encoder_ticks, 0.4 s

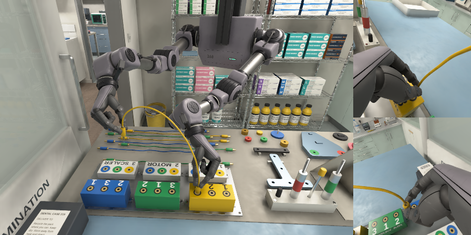R joints 74 -8 34 24 -65 32, 802 -56 223, 1 71 -70, 98 -14 -12, 1, tips 13 35 124, 21 57 126, 5 45 63, -12 43 55, -28 40 51. L joints 53 -18 37 -59 -72 141, 764 185 97, 73 3 -68, 17 -98 14, 0, tips 18 -40 125, 21 -55 126, 5 -44 67, -12 -42 59, -27 -39 54. Torso joints 543. Base. Camera 1159 332 537, -76 -43 -48, -49 87 1
2890,1956,2434,2323,1311,2409,1,13,35,124,21,57,126,5,45,63,-12,43,55,-28,40,51,2648,1842,2464,1375,1227,3658,0,18,-40,125,21,-55,126,5,-44,67,-12,-42,59,-27,-39,54,543,0,0,2048

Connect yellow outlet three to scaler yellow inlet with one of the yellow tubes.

2881,1955,2453,2319,1300,2414,0,17,44,121,20,48,122,5,44,64,-12,43,55,-27,40,51,2638,1842,2458,1383,1223,3654,0,19,-70,111,19,-26,111,5,-44,66,-12,-42,59,-27,-40,53,542,0,0,2048
